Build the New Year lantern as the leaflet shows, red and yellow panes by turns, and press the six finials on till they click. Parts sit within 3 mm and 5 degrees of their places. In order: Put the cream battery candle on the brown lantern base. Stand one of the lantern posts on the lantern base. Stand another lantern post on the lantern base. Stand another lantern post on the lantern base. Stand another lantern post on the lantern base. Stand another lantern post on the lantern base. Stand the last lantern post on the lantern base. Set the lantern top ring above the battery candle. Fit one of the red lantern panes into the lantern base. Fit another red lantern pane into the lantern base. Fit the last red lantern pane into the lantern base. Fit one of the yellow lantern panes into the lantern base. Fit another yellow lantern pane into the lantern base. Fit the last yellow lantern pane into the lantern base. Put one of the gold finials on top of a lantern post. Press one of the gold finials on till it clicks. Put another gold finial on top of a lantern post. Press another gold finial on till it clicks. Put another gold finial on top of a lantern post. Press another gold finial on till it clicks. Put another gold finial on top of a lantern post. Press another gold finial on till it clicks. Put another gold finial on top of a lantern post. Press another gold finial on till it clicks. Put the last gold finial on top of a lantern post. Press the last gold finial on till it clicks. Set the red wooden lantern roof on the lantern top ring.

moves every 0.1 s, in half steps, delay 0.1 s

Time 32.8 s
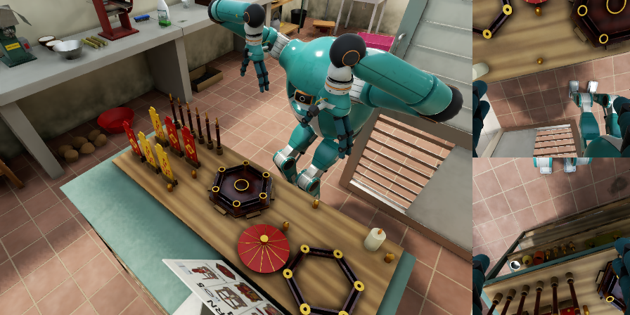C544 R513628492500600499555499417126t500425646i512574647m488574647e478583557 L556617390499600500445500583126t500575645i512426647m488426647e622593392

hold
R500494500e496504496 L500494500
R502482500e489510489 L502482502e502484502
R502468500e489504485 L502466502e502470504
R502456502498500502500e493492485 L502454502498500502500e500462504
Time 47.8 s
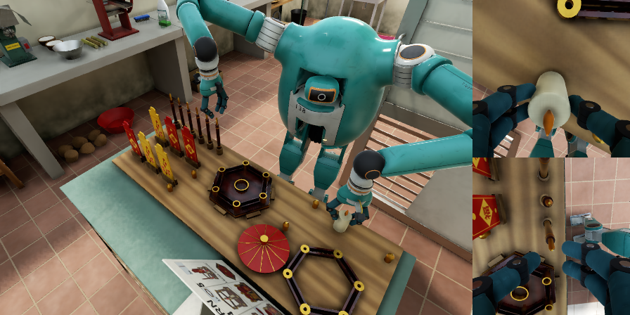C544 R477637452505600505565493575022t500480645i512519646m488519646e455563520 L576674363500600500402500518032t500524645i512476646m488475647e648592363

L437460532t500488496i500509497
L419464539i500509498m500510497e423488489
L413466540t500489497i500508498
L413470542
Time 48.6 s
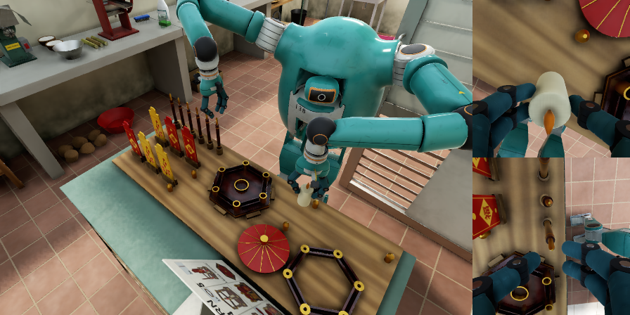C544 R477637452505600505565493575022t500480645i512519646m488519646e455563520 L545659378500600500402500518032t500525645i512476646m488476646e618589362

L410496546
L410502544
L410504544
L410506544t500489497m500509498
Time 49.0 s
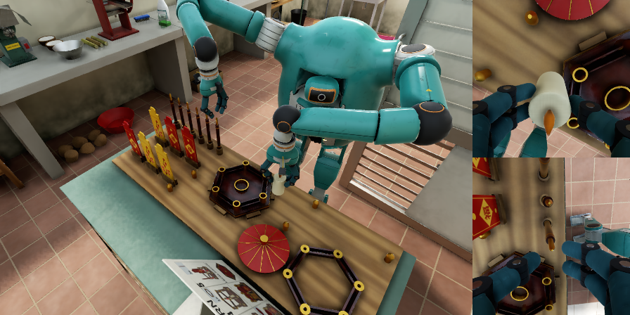C544 R477637452505600505565493575022t500480645i512519646m488519646e455563520 L526657388500600501402500518032t500525645i512476646m488476646e597590368

L412506544
L417508542
L423508539498502502500t500490497
L444508527
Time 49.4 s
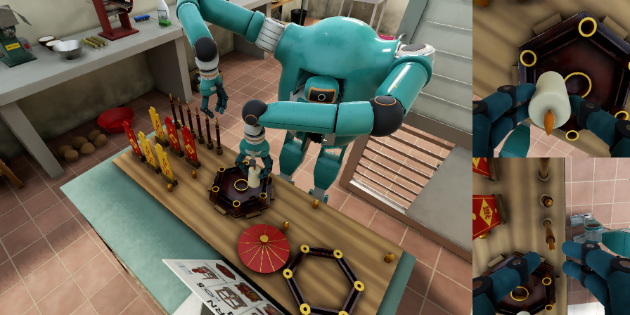C544 R477637452505600505565493575022t500480645i512519646m488519646e455563520 L507659398501600501402500518032t500525645i512476646m488475647e579592379

L465508517
L485504507
hold
L500500500
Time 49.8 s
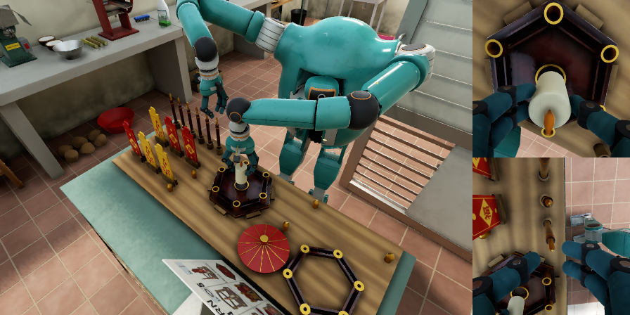C544 R477637452505600505565493575022t500480645i512519646m488519646e455563520 L498660402500600500402500519032t500525645i512476646m488475647e571594386

hold
L500502500
L500510502500500498500
L502518502
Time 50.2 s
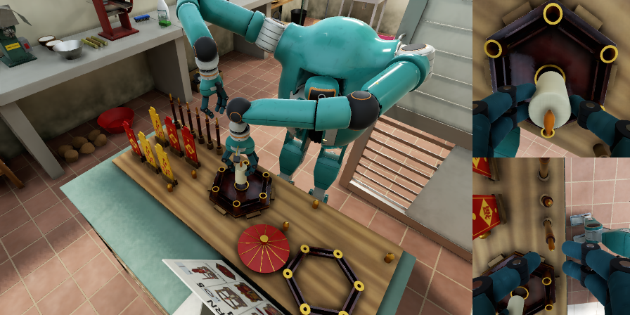C544 R477637452505600505565493575022t500480645i512519646m488519646e455563520 L498661402500600500402500519032t500525645i512476646m488475647e571594386

L502526502500500498500
L500530500
L500528500
L500524500
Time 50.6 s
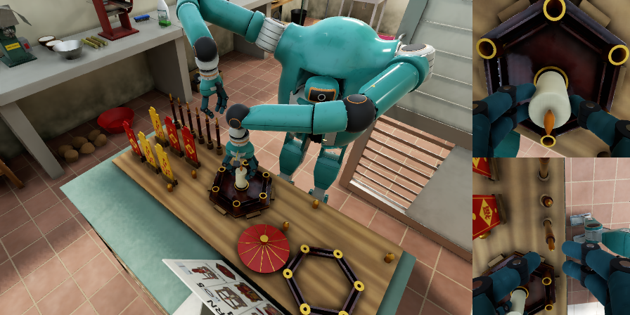C544 R477637452505600505565493575022t500480645i512519646m488519646e455563520 L498667403501600500402501519032t500525645i512476646m488475647e570597388

L500518500
L500514500
hold
hold
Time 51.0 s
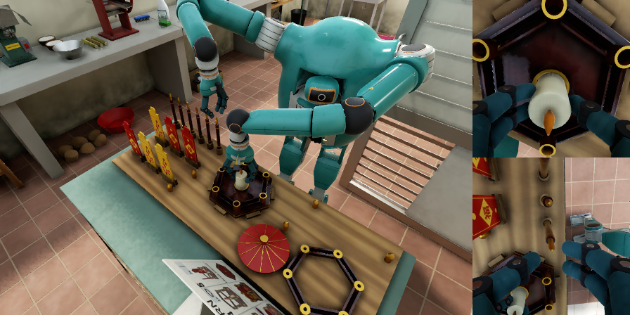C544 R477637452505600505565493575022t500480645i512519646m488519646e455563520 L498670402501600500402501519032t500525645i512476646m488475647e570599388

hold
R494520505 Lt500495499i500504499m500505499
R493540507500498502500 Lt500501500i500501500m500501500
R492556505e495508490 L500500502t500502500i500498500m500498500
R496562500t500504500i500497500m500497500e494506482 L500496500t500503500i500497500m500497500
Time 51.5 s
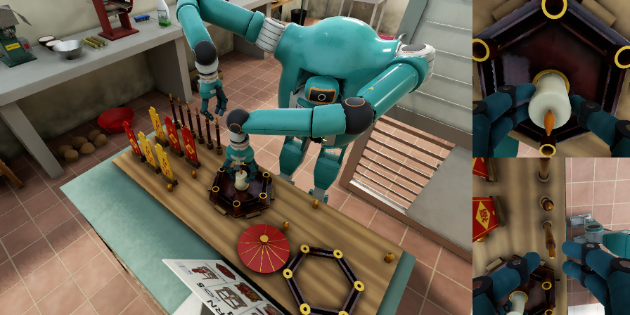C544 R476643453504600505565493576022t500480645i512519646m488519646e454564519 L498670403501600500402501519034t500526645i512476646m488475647e570599388

R500554500t500505500i500496500m500496500 L500478500t500503500i500496500m500496500
R500538500 L500456498t500507500i500492500m500492500
R500518500t500505500i500496500m500496500 L499438490500498500500
Rt500505500i500496500m500496500 L500436478500496500500t500500501i500500501m500501500
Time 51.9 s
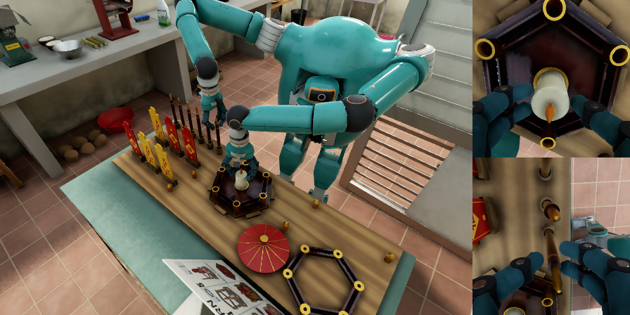C544 R476653453504600506565493576015t500484645i512516646m488516646e453566516 L498665402501600500402501519042t500530645i512472646m488471647e570596387

Rt500505500i500496500m500496500 L505472445500490500500t500495500i500505500m500505500
Rt500505500i500496500m500496500 L513512419500486500500t500497500i500503500m500503500
Rt500499500i500496500m500501500 L536528412502484500500t500498500i500502500m500502500
Ri500496501 L561518420500486500500t500497499i500502499m500502499
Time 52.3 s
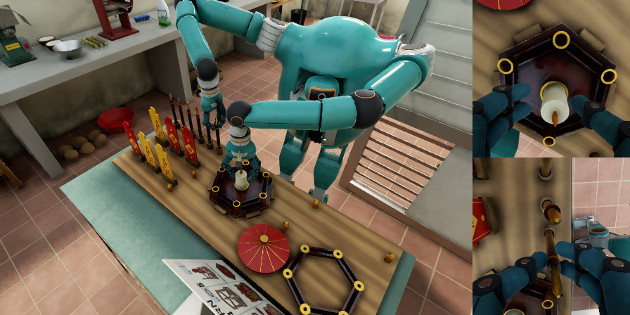C544 R476654453504600505565493576007t500489646i512511646m488514647e453566516 L500660389501600500401501511041t500529646i512472647m488471647e575594382

Ri500496500 L578512427500486500500t500498500i500502500m500502500
R502496500i500495500 L584512432500486500500t500497500m500502500
R500480500t500503499i500499499m500498499 L586514432500484500500t500498500i500502500m500502500
R500458500t500504499i500500499m500497499 L584512434500484500500t500500501i500501500m500501500
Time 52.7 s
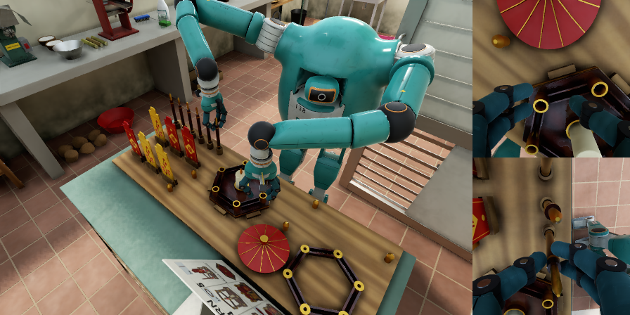C544 R476653453504600505565493576007t500487646i512507647m488515647e453566516 L515662375501600500400501501037t500527645i512473647m488473647e589594373

R500434498t500505500i500498500m500495500 L584510434500486500500t500501500
R503418492t500504500 L584512434500486500500
R511428461t500504501m500496501 L584514432500486500500
R516450428t500504500m500495500 L582514432500486498500
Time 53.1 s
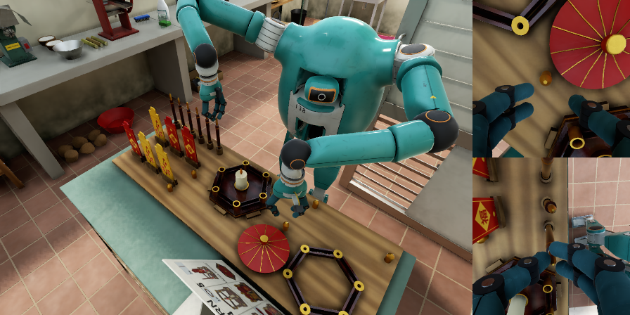C544 R476638452504600505565494576000t500492645i512505647m488511647e455562517 L535665359500600500401500489036t500527646i512474647m488474647e611594364

R522470408i500499500m500495500e503470403 L582514432500486498500e569494488
R523482401m500499499e509472399 L582512432500484500500
R525486403t500503499i500497499m500499499 L584510434500484500500
R525486403m500499499 L584510434500486500500
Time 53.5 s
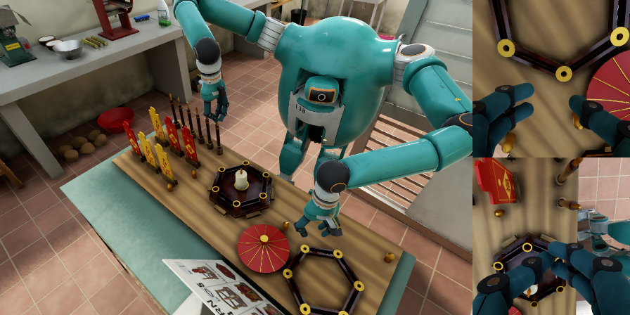C544 R480632434504600506565493576000t500494646i512505647m488507647e455557501 L551668346500600500402500479036t500527645i512474647m488474647e623594362

R523486401 L579510437500488500500
R523488401 L571514441500488500500
R523490401 L550516457500490500500
R523494403 L530516475500494500500
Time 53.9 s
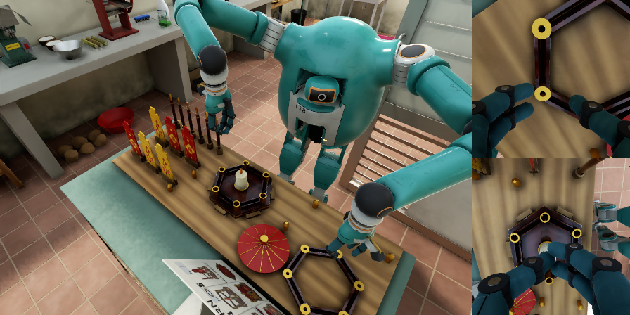C544 R486628410504600506565493576000t500495645i512505647m488506646e462556474 L570671331500600500405500468036t500527645i512474647m488474647e636595362

R523508403e542510414 L513510489
R524524405 L504504498
R522534414
R519536424
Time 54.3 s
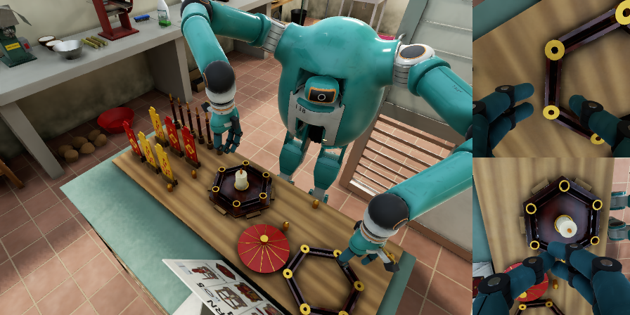C544 R491630392504600506565492576000t500495645i512504647m488506646e469559460 L573672328500600500406500467036t500527645i512474647m488474647e637596362

R513530445
R507522467 L500500500
R503512486
R500504496
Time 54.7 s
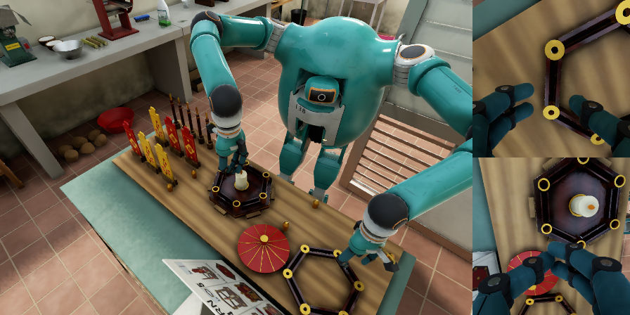C544 R494637379505600506565492576000t500495645i512504647m488506646e476566448 L573672328500600500406500467036t500527645i512474647m488474647e637595362

hold
hold
R494500523
R488498545t500498500i500502500m500503501
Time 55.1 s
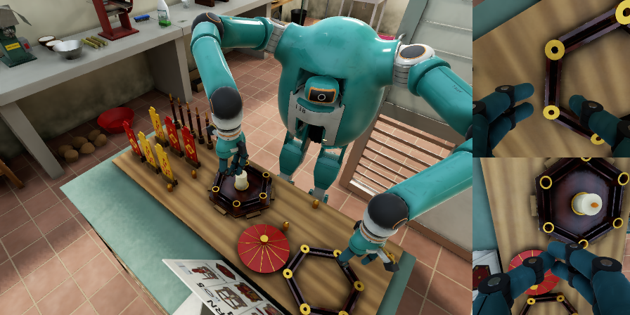C544 R494637381504600506565493576000t500495645i512504647m488506646e475565449 L573673328500600500406500467036t500527645i512474647m488474647e637596362

R482494572t500490500i500509500m500508501
R478494590t500486500i500514500m500512501
R475494601t500487500
R475494603
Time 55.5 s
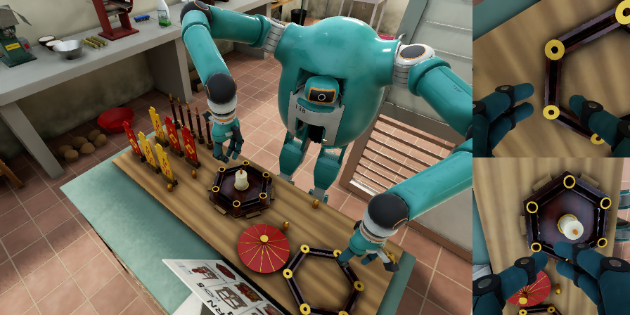C544 R490636396504600505565494576011t500485645i512513647m488514647e468562460 L573672329500600500406500467036t500527645i512474647m488474647e637596362

R475494603
R475494603e469484597
R475494603e475488599
R475492603e477496604
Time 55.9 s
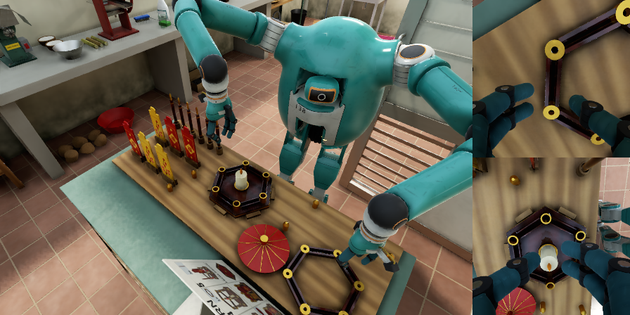C544 R484635418504600505565494576021t500480645i512519647m488518647e459558481 L573672328500600500406500467036t500527645i512474647m488474647e637596362

R473496605e482502608
R473494603
R477498599
R480502588
